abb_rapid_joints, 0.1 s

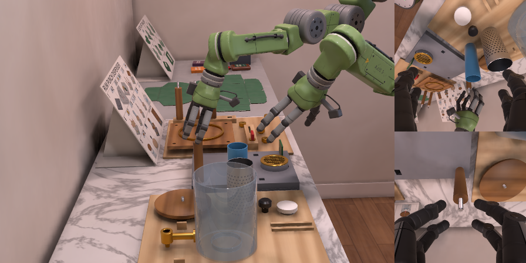R joints -28 53 28 14 14 -92 -24, 714 81 169, 36 -5 -93, 16 99 0, 43, tips 18 -29 147, 18 30 147, -18 27 146, -18 -26 146. L joints 29 -19 88 52 96 -145 -99, 512 274 242, 33 -47 -82, 82 57 0, 126, tips 18 74 146, 18 -74 147, -18 -74 147, -18 74 146. Torso joints 824. Base. Camera 914 1474 697, -14 -93 -35, -99 17 -4
T_ROB_R: MoveAbsJ [-28.4,52.9,27.7,13.9,14.3,-92.1,-24.0], vmax, fine, tool0;
T_ROB_R: g_MoveTo 42.7;
T_ROB_R: Set_thumb [18.4,-29.1,146.9];
T_ROB_R: Set_index [18.4,29.6,147.1];
T_ROB_R: Set_middle [-18.4,26.6,146.5];
T_ROB_R: Set_ring [-18.4,-26.4,146.2];
T_ROB_L: MoveAbsJ [29.0,-18.7,87.7,51.8,96.0,-145.5,-99.0], vmax, fine, tool0;
T_ROB_L: g_MoveTo 126.1;
T_ROB_L: Set_thumb [18.3,74.0,146.2];
T_ROB_L: Set_index [18.4,-74.1,146.8];
T_ROB_L: Set_middle [-18.4,-74.0,146.8];
T_ROB_L: Set_ring [-18.4,73.7,146.5];
Set_torso [824.3];
Set_base [0.0,0.0,0.0];

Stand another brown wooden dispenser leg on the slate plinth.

T_ROB_R: MoveAbsJ [-27.6,51.2,33.2,13.3,17.0,-96.7,-23.6], vmax, fine, tool0;
T_ROB_R: g_MoveTo 42.1;
T_ROB_R: Set_thumb [18.4,-29.3,146.9];
T_ROB_R: Set_index [18.4,29.4,147.1];
T_ROB_R: Set_middle [-18.4,28.7,146.8];
T_ROB_R: Set_ring [-18.4,-28.9,146.5];
T_ROB_L: MoveAbsJ [29.0,-18.7,87.7,51.8,95.9,-145.5,-99.0], vmax, fine, tool0;
T_ROB_L: Set_thumb [18.3,73.1,146.7];
T_ROB_L: Set_index [18.4,-74.0,147.0];
T_ROB_L: Set_middle [-18.4,-73.9,146.9];
T_ROB_L: Set_ring [-18.4,73.8,146.5];
Set_base [0.1,-0.1,0.0];
